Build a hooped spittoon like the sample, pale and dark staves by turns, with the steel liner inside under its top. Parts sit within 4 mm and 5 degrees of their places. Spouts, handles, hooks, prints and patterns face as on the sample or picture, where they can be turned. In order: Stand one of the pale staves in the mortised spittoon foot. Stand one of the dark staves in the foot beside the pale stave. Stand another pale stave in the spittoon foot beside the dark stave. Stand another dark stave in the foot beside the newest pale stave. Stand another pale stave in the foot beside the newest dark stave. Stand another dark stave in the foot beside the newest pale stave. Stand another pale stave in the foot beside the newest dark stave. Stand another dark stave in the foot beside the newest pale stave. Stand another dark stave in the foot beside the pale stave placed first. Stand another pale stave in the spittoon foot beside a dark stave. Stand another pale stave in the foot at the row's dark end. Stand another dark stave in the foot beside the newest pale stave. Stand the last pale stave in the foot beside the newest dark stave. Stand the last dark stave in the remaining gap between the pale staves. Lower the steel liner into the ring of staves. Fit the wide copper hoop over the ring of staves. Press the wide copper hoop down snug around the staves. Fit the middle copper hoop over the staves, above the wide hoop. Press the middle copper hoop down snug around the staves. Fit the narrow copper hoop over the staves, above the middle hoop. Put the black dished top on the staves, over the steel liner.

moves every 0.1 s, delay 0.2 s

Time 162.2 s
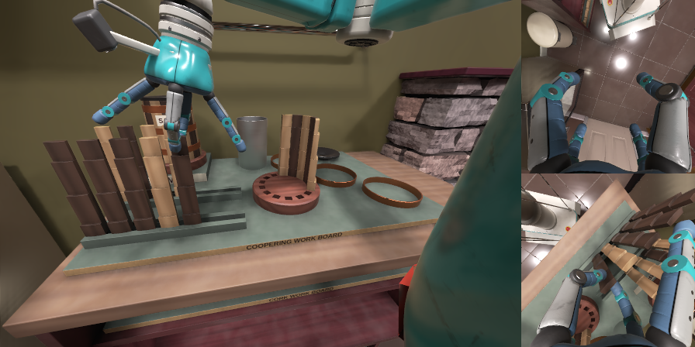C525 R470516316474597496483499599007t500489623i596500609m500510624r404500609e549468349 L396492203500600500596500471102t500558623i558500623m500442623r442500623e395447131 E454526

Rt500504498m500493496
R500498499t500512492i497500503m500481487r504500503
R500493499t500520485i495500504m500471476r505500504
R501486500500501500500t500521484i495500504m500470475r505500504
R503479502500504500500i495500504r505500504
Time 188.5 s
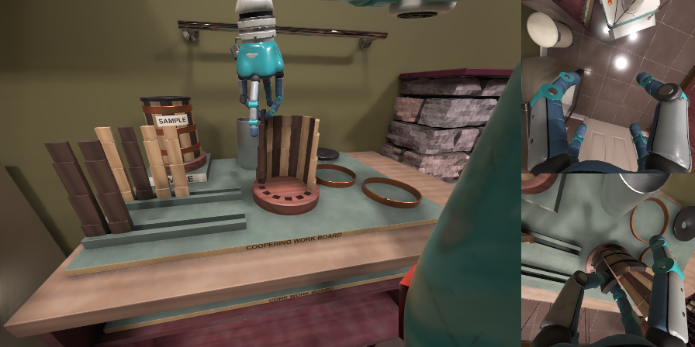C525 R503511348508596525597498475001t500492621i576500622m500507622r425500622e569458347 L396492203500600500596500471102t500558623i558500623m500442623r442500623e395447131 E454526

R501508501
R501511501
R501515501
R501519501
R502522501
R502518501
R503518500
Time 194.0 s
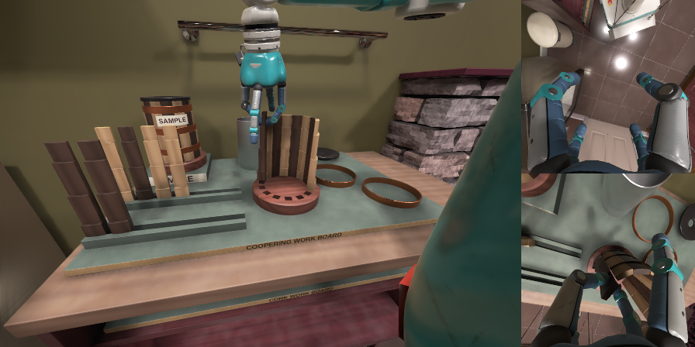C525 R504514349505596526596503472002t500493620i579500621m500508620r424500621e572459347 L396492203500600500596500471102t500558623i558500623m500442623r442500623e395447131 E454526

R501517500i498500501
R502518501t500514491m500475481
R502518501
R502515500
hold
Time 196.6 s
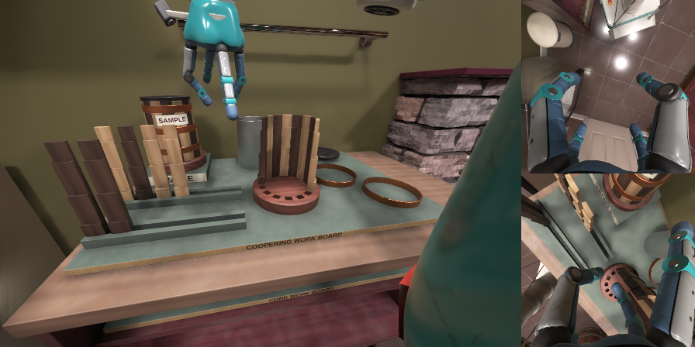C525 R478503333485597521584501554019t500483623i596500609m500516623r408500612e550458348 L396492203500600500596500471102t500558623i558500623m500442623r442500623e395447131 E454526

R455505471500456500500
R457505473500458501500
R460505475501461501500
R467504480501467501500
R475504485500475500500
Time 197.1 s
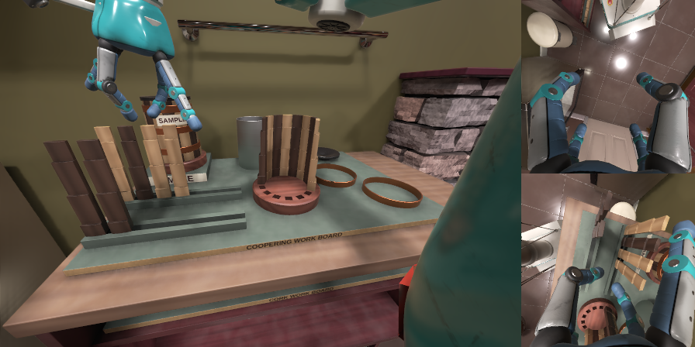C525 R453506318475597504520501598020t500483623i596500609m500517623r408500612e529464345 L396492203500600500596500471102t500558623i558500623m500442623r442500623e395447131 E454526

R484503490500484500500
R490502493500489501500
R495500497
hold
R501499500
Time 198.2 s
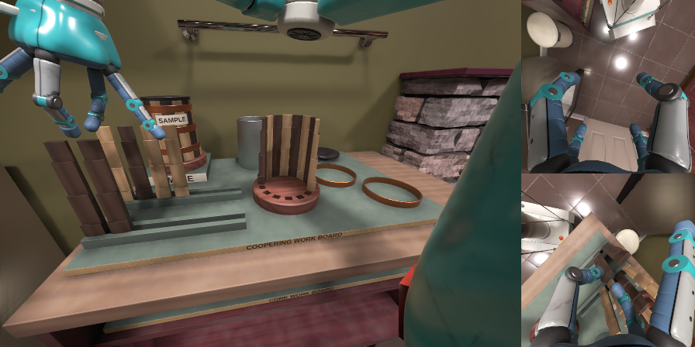C525 R442510312474597496482500598020t500483623i596500609m500517623r408500612e521467342 L396492203500600500596500471102t500558623i558500623m500442623r442500623e395447131 E454526

R500512500500499500500m500496500
R500508501t500505500
R500504500500499500500t500505500m500496500
Rt500504500m500496500
Rt500505500m500496500
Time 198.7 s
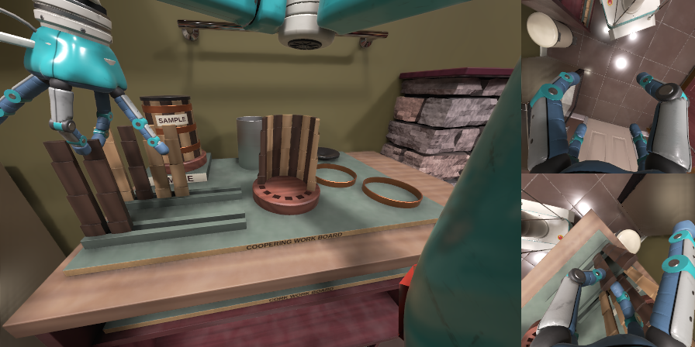C525 R442516312475597495481500598012t500488623i596500609m500513623r408500612e521471342 L396492203500600500596500471102t500558623i558500623m500442623r442500623e395447131 E454526

Rt500505500m500495500
Rt500501500m500499500
R501498500t500508495i498500502m500486492r497500498
R501493500t500516488i495500504m500475482r499500500
R502486500t500521483m500469474r503500502
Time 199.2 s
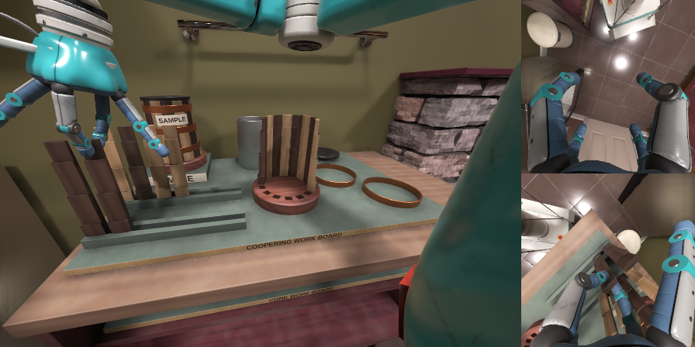C525 R442516312475597495480500598005t500492624i596500609m500511624r408500612e521471342 L396492203500600500596500471102t500558623i558500623m500442623r442500623e395447131 E454526

R505480501501499500500t500520485i495500504m500471476r506500505
R510477502501498500500t500520485i495500504m500470476r506500504
R521479505500496500500t500520486i495500504r503500502
R534484509500493500500i494500504r502500501
R547489512500490500500i494500504r504500503e545494514
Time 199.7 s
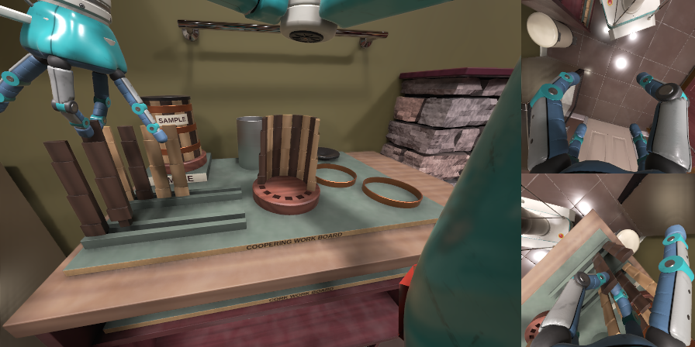C525 R445508313475597495478499598001t500494622i589500614m500509622r414500616e525466344 L396492203500600500596500471102t500558623i558500623m500442623r442500623e395447131 E454526

R557492514500489500500e558495514
R561494514499488500500i496500502e564495510
R562495514499487500500r499500500
R562494515500487500500
R562494515500488500500i496500502
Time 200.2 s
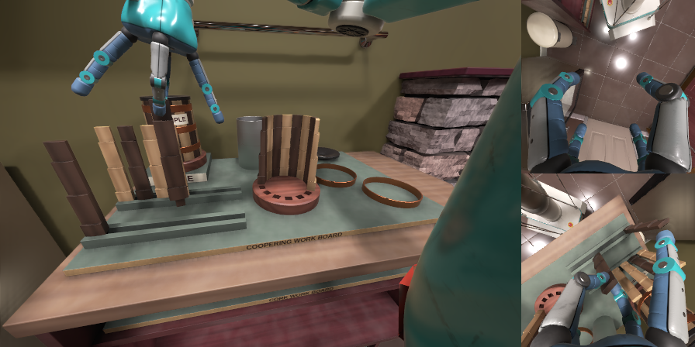C525 R473504319476597490459499591002t500493622i582500619m500509622r417500619e556463349 L396492203500600500596500471102t500558623i558500623m500442623r442500623e395447131 E454526

R563493515500489500500
R561493515500489500500
R560494515500488500500
R557496514500488500500
R548501513500489499500i498500501
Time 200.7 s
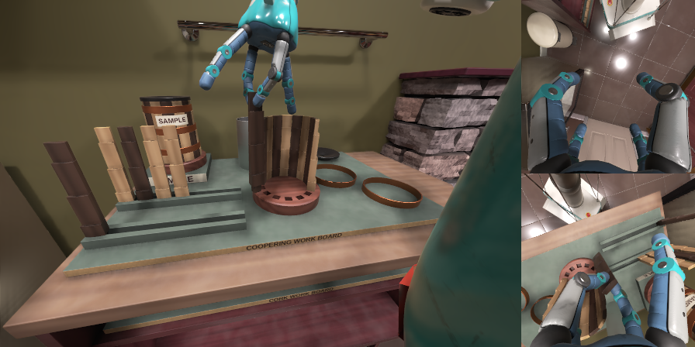C525 R506501327478596485440499580002t500493622i578500621m500509622r417500619e592454337 L396492203500600500596500471102t500558623i558500623m500442623r442500623e395447131 E454526

R535507512500491499500
R523511510500492500500
R515513507500493500500
R510511505501495500500
R507508504501496500500
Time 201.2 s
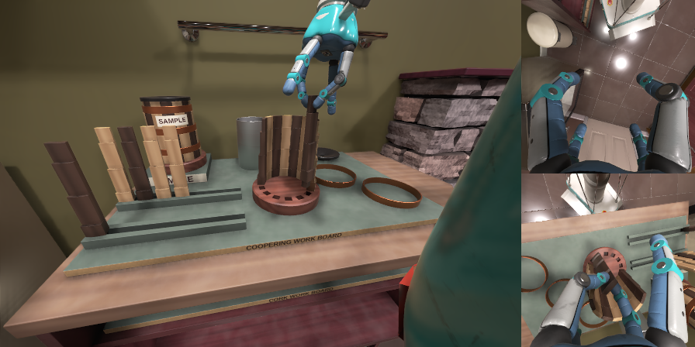C525 R526505332481596481427499568002t500493622i576500622m500509622r417500619e606445324 L396492203500600500596500471102t500558623i558500623m500442623r442500623e395447131 E454526

hold
R501500500
hold
hold
hold
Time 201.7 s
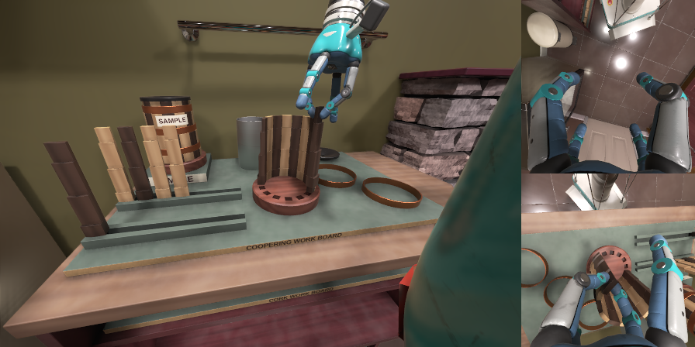C525 R529508334482597481424499565002t500493622i576500622m500509622r417500619e606444323 L396492203500600500596500471102t500558623i558500623m500442623r442500623e395447131 E454526

hold
hold
R499502503500501500500
R498504506
R498504505501501500500
R499503502
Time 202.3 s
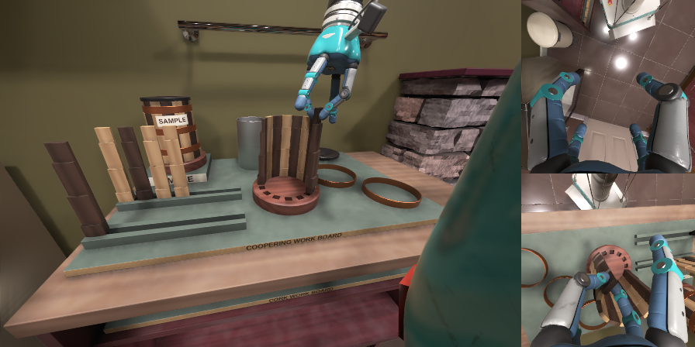C525 R528509335482597481424499565002t500493622i576500622m500509622r417500619e605445324 L396492203500600500596500471102t500558623i558500623m500442623r442500623e395447131 E454526

R500504499
R501504499
R501506500
R501507500
hold
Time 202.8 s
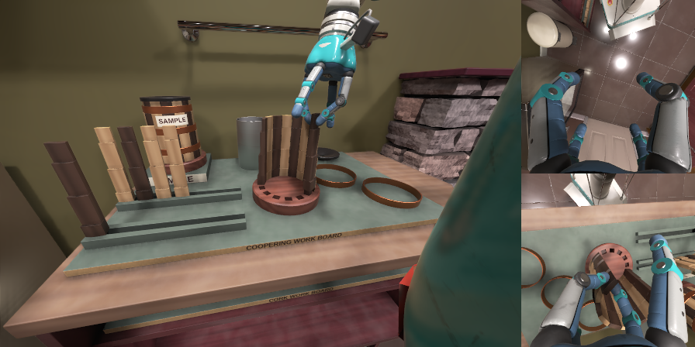C525 R528511336482597483425498566001t500494622i576500622m500509622r417500619e605446325 L396492203500600500596500471102t500558623i558500623m500442623r442500623e395447131 E454526

R501504499
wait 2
R501507499
R501510499
R501514499
R501516499499500499500
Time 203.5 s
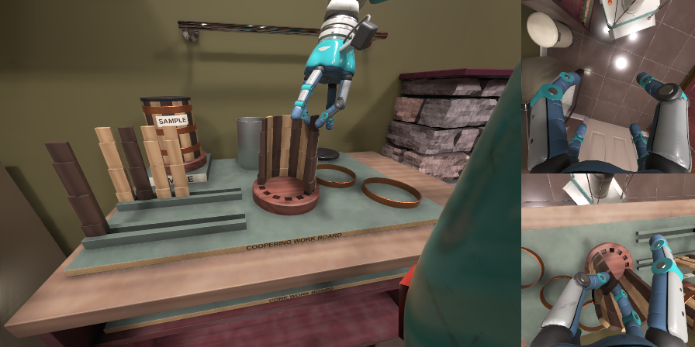C525 R527513336481597483425497566001t500494622i576500622m500509622r417500619e605446326 L396492203500600500596500471102t500558623i558500623m500442623r442500623e395447131 E454526

R502517498
R502516498
R502513498
hold
hold
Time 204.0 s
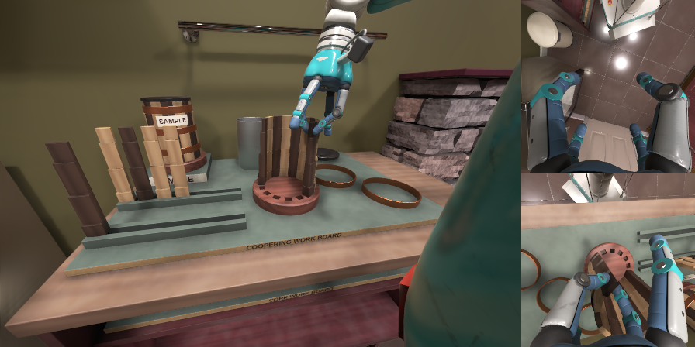C525 R527516336481597483425497566001t500494621i576500622m500509622r417500619e604447327 L396492203500600500596500471102t500558623i558500623m500442623r442500623e395447132 E454526

R502505499t500515490m500476484r499500499
R503499500t500505497m500491496
R502499500t500499500m500501500r499500500
R501499499t500498500m500502500
R500493499t500498499m500503499
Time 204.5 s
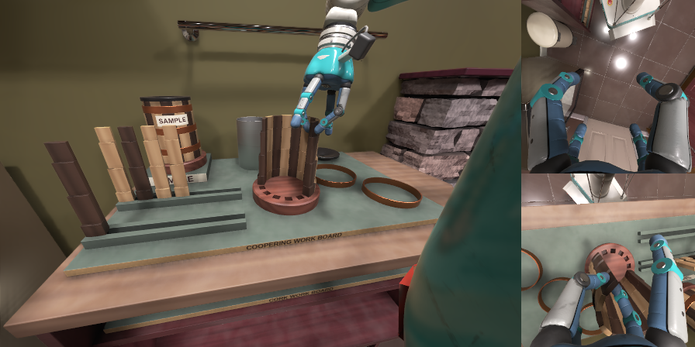C525 R528515336482597482425498566004t500493622i576500622m500510622r419500620e605447326 L396492203500600500596500471102t500558623i558500623m500442623r442500623e395447131 E454526

R499485500t500497499m500503499
R496475501500501500500t500493500i510500495m500505500r493500495
R491469501500503500500t500492501i512500493m500504501r491500494
R479472501500506500500t500494502i511500493r492500494
R466479501499510500500t500498501i510500492m500502501r492500494
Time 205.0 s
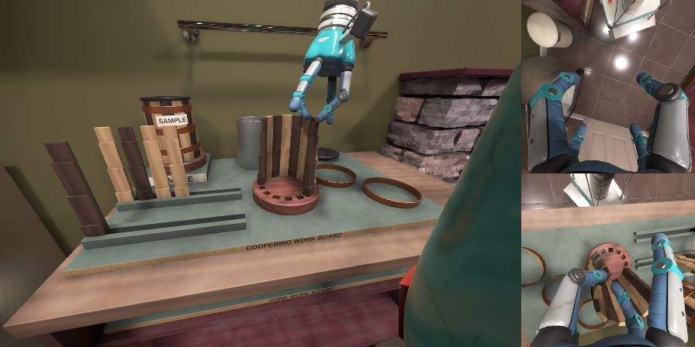C525 R526506336482597483426498567016t500485622i584500618m500515622r413500616e604446326 L396492203500600500596500471102t500558623i558500623m500442623r442500623e395447131 E454526

R451487502499513499500i511500491r494500495e460524536
R439493502500515499500i510500492
R433498502500517500500
R432503501500518500500i503500497r499500499
R433508500500518500500i502500498
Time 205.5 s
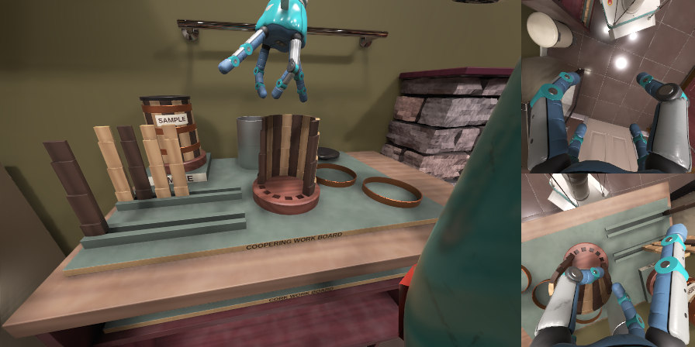C525 R498499338479597487445499584020t500483623i594500611m500517623r404500609e581458344 L396492203500600500596500471102t500558623i558500623m500442623r442500623e395447131 E454526

R435512500500518500500i502500498
R443514500500517501500
R452513500500515501500
R466510500500511501500i503500497
R475507500500507501500i503500497
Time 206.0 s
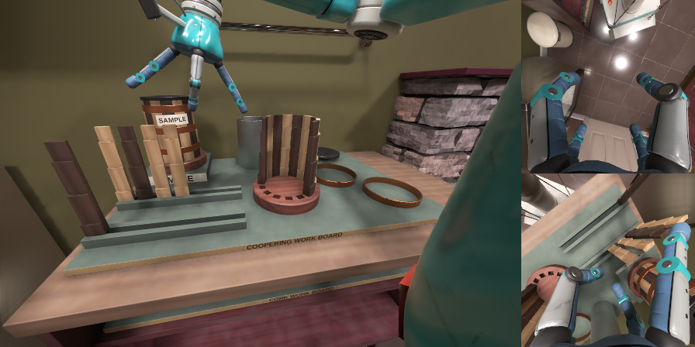C525 R466506339476597493474500596020t500483623i594500610m500517623r404500609e549466349 L396492203500600500596500471102t500558623i558500623m500442623r442500623e395447131 E454526

R482504500500505501500
R488503500500504500500
R494501500
R499499499
hold
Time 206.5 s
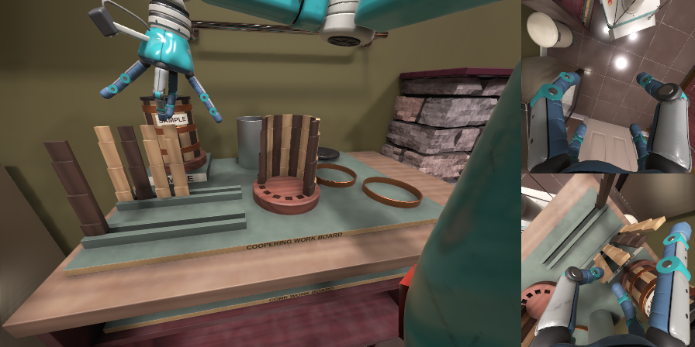C525 R456509339475597495483501599020t500483623i594500610m500517623r404500609e540468348 L396492203500600500596500471102t500558623i558500623m500442623r442500623e395447131 E454526

hold
R501502500
R501506501
R501511501501501500500
R501513501t500503500i502500498m500497500
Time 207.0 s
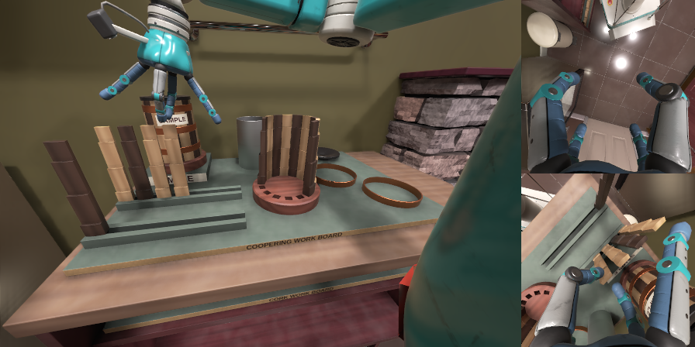C525 R457510339475597495483500598020t500483623i594500610m500517623r404500609e541468348 L396492203500600500596500471102t500558623i558500623m500442623r442500623e395447131 E454526

R501511500t500504500m500496500
R501508500t500504500m500496500
R501504500t500504500m500495500
Rt500504500m500495500
Rt500504500m500495500
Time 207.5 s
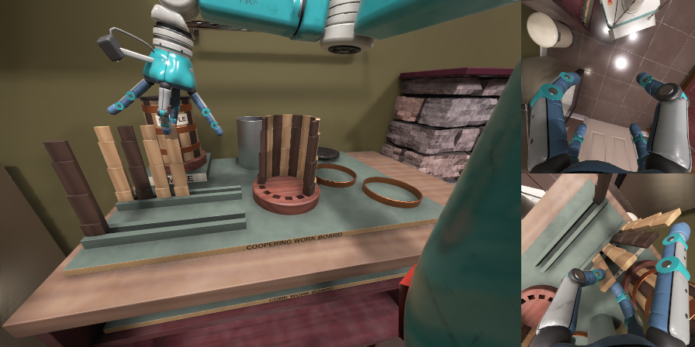C525 R457516340475597496484500599012t500488623i594500611m500513623r404500609e541471348 L396492203500600500596500471102t500558623i558500623m500442623r442500623e395447131 E454526

Rt500504500m500495500
Rt500501500m500497500
R501497500t500507495i502500499m500488492r502500501
R501492500t500516489i499500501m500476482r504500504
R501485500500501501500t500522484i496500503m500470474r505500504
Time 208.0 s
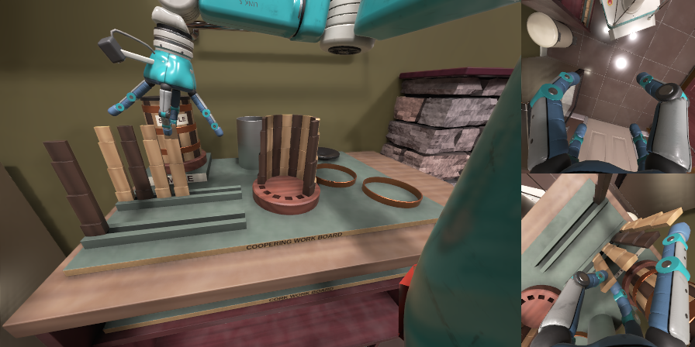C525 R457516340475597496484500599004t500491623i594500611m500509623r405500609e541471348 L396492203500600500596500471102t500558623i558500623m500442623r442500623e395447131 E454526

R505478499500505501500t500521485i495500504m500472477r505500504
R510476499501509500500i495500504r505500504
R520481498500518499500i495500504r505500504
R529487498500527500500i494500504r506500504
R539493498500536500500
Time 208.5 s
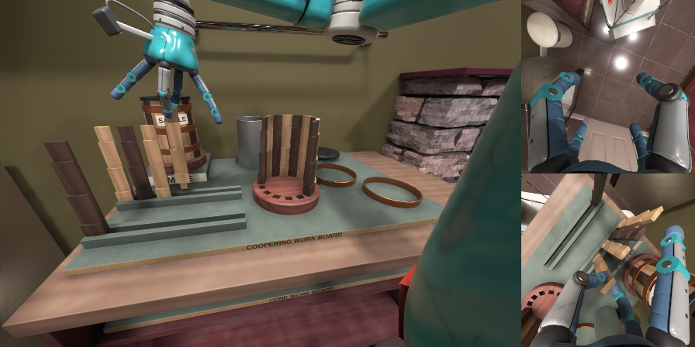C525 R461506340474597501499499600002t500492622i589500615m500507622r411500615e545466349 L396492203500600500596500471102t500558623i558500623m500442623r442500623e395447131 E454526

R544497498500541499500i498500501r505500503e535487500
R546499498500544499500i497500502r506500503e533487498
R545499498500545500500e532489497
R544501499499544500500i497500502r505500503e529492496
R542501500499542499500i499500500r505500502e524491495
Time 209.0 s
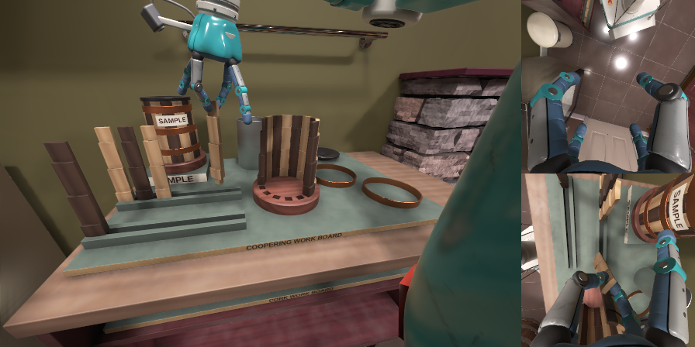C525 R484505339482597519567499574002t500492622i583500619m500507622r420500620e563460348 L396492203500600500596500471102t500558623i558500623m500442623r442500623e395447131 E454526

R537503501500535499500e521494495
R529503502500528499500i499500500
R519503503499519500500i497500501
R513502503500512500500i496500502
R506501501500506500500i496500502
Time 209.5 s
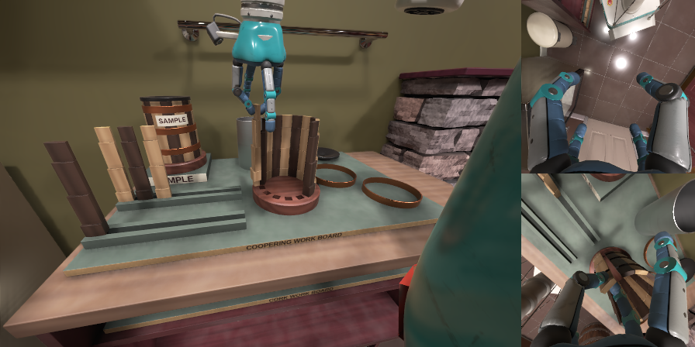C525 R502507340495597525597499524002t500492622i580500620m500507622r425500622e574457346 L396492203500600500596500471102t500558623i558500623m500442623r442500623e395447131 E454526

R502499500
hold
hold
hold
hold
hold
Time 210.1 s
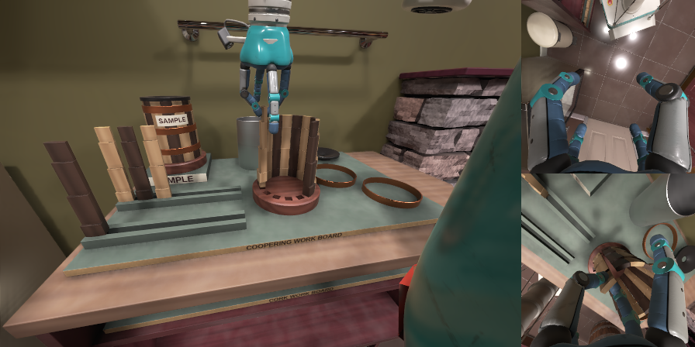C525 R503508341496597525598499519002t500492622i576500622m500507622r425500622e575457345 L396492203500600500596500471102t500558623i558500623m500442623r442500623e395447131 E454526

R501501503
R502503505500502501500
R502503504
R501503501
R500503500
R500504499
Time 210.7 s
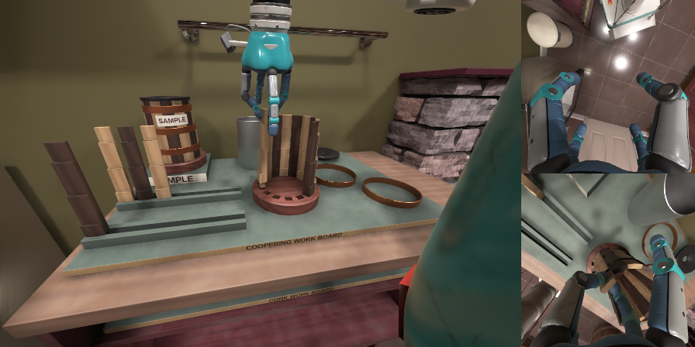C525 R504509342496597525599500517002t500492622i576500622m500507622r425500622e576458345 L396492203500600500596500471102t500558623i558500623m500442623r442500623e395447131 E454526

R501505499
R501507499
hold
hold
hold
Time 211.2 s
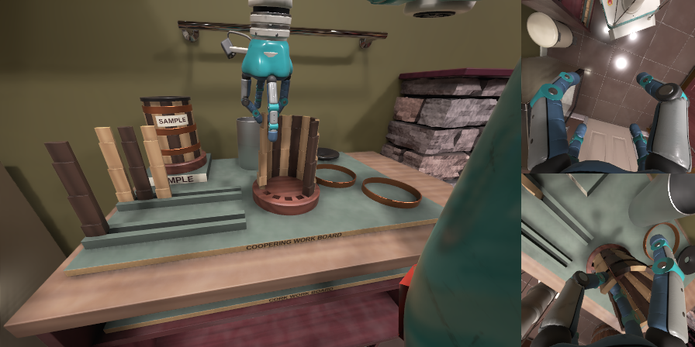C525 R504511342495597526599500517001t500493622i576500622m500507622r425500622e576458346 L396492203500600500596500471102t500558623i558500623m500442623r442500623e395447131 E454526

R501507500
R501511500
R502514500
R502517500
R502518501
R502519501
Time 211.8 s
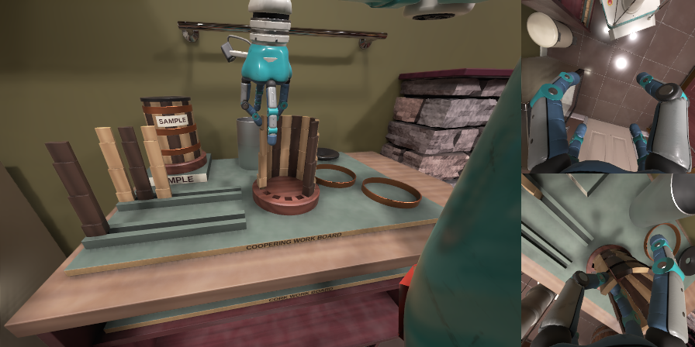C525 R503513343495596526598501517001t500493621i576500622m500508621r425500622e576460346 L396492203500600500596500471102t500558623i558500623m500442623r442500623e395447132 E454526

hold
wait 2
R502512500
R502511500t500514491i499500500m500477485
R502505499t500505497m500491496
R502499499t500499500i501500500m500501500
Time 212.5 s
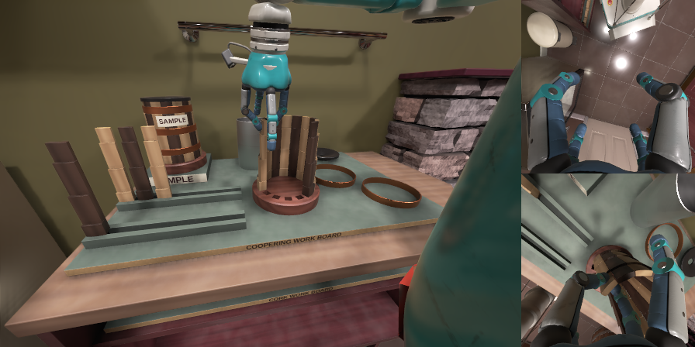C525 R503515343495596526598501517001t500493621i576500622m500508621r425500622e576460346 L396492203500600500596500471102t500558623i558500623m500442623r442500623e395447132 E454526

R502499500t500498500i501500500m500502500
R501498499t500498500m500503500
R501493499t500497500m500503500
R500485500t500497500i501500499m500503500r499500499
R498477500499502500500t500497500i505500497m500503500r494500497
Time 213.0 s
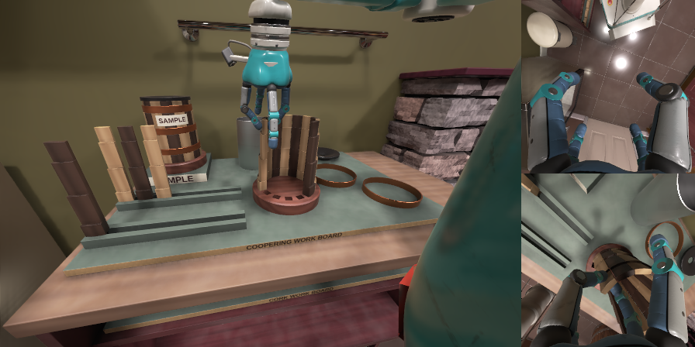C525 R504514342496597525598500517008t500489621i577500622m500511621r425500622e576460346 L396492203500600500596500471102t500558623i558500623m500442623r442500623e395447131 E454526

R494473500497505500500t500497501i512500493m500503501r489500495
R486477499495511499500t500497501m500503501r485500492
R476484498493519499500t500497501i511500493m500503501r489500493
R465493497490527500500i509500493r492500494e458503507
R457499497489534502500t500498501i507500494m500502501e454505505
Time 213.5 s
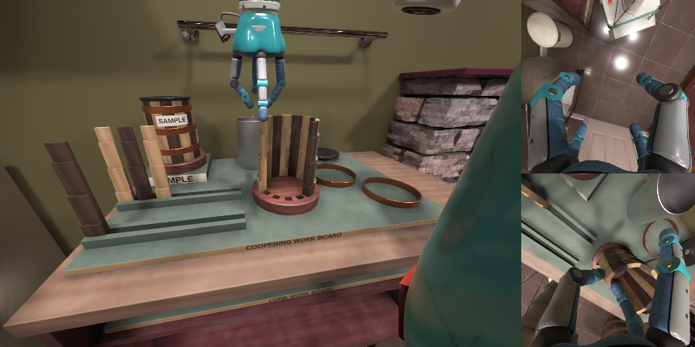C525 R498503342500598518600500500017t500485622i588500615m500515622r410500614e567457347 L396492203500600500596500471102t500558623i558500623m500442623r442500623e395447131 E454526

R453502497489538503500i505500496r493500494e454506502
R452504496489540505500
R451505496490541507500r497500497
R451505496491541508500r499500499
R453506496492539509500
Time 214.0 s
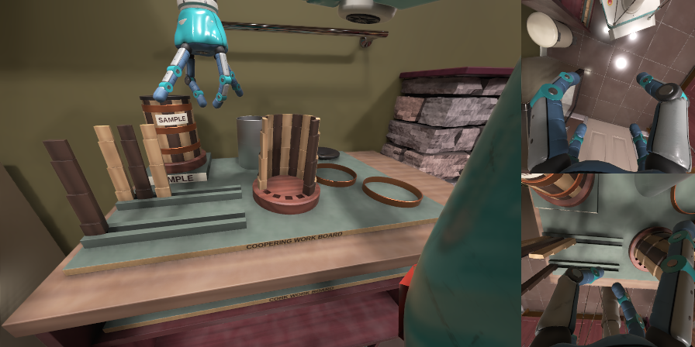C525 R472504340497600497576500436021t500483623i596500609m500517623r404500609e545460348 L396492203500600500596500471102t500558623i558500623m500442623r442500623e395447131 E454526

R457506496494537510500
R466505496496530509500
R474504497498522507500
R482503498499515505500
R489502499499510504500
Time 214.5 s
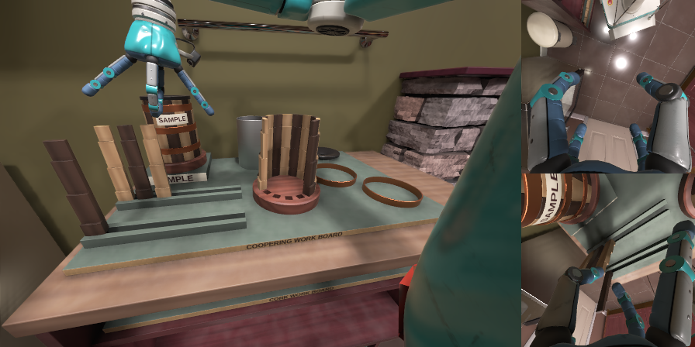C525 R451507338478597494526500404021t500483623i596500609m500517623r404500609e533465346 L396492203500600500596500471102t500558623i558500623m500442623r442500623e395447131 E454526

R495501499500505502500
hold
hold
hold
R501502499499500500500
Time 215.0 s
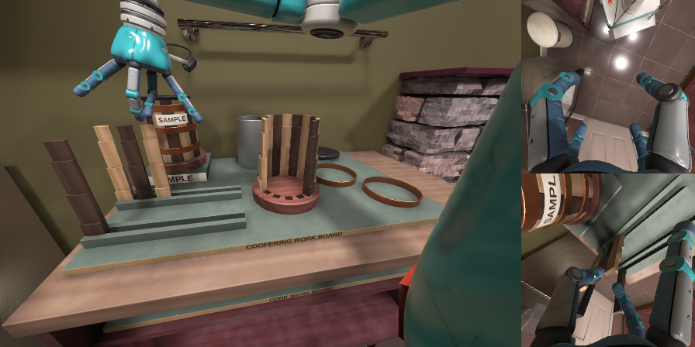C525 R447508338475597496517500401021t500483623i596500609m500517623r404500609e532465346 L396492203500600500596500471102t500558623i558500623m500442623r442500623e395447131 E454526

R501507499
R501511499499501500500
R501513499t500505500m500496500
R501512500499501500500m500495500
R500509500t500506500m500495500
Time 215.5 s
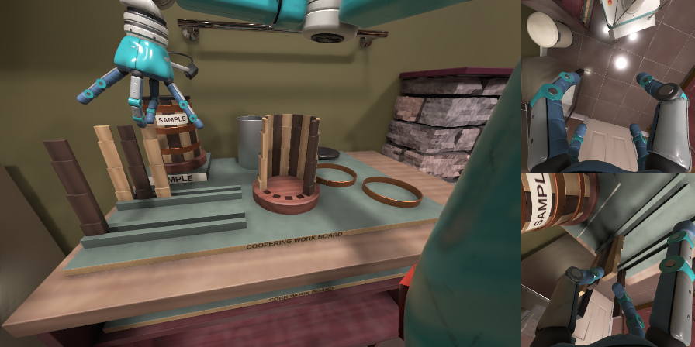C525 R447513338475597495516499401019t500484623i596500609m500517623r404500609e532468346 L396492203500600500596500471102t500558623i558500623m500442623r442500623e395447131 E454526

Rt500506500m500495500
R501500499t500506500m500495500
Rt500506500m500495500
Rt500502499m500498499
Rt500509494i499500501m500486491r502500502
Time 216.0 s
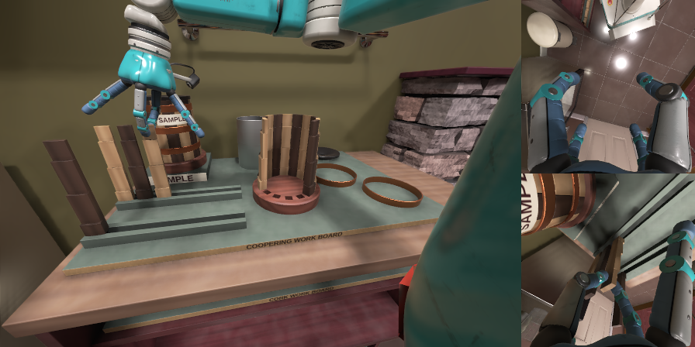C525 R447516338475597494516498401005t500492624i596500609m500511624r404500609e532469346 L396492203500600500596500471102t500558623i558500623m500442623r442500623e395447131 E454526

R500498499t500517487i496500503m500474481r505500504
R501493499t500522483i494500505m500469474r505500504
R502486500t500521484i495500504m500470475r505500504
R505480500t500520485i495500504r505500504
R510477499500499500500i495500504m500470476r505500504
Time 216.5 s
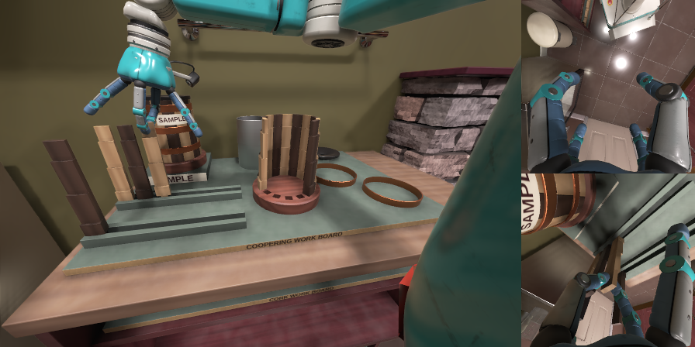C525 R448513338475597494516498401001t500494622i591500613m500509622r409500613e532468346 L396492203500600500596500471102t500558623i558500623m500442623r442500623e395447131 E454526

R522478497500498500500i494500504r506500504
R535482496500497500500
R549486495499496500500r504500503
R558488494499495499500i496500502r504500503
R562489493499494499500
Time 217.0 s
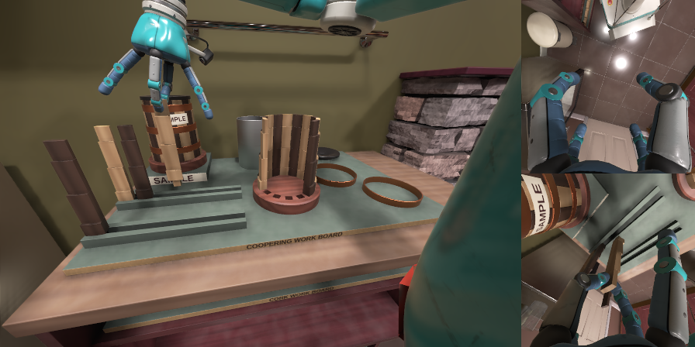C525 R462504337475596493520498402001t500494622i584500618m500509622r416500618e546463349 L396492203500600500596500471102t500558623i558500623m500442623r442500623e395447131 E454526

R563489493499494500500i496500502r499500500
R564491494499495500500i496500502
R564494494500495499500
R562497495500495499500i496500502
R558499497499495500500
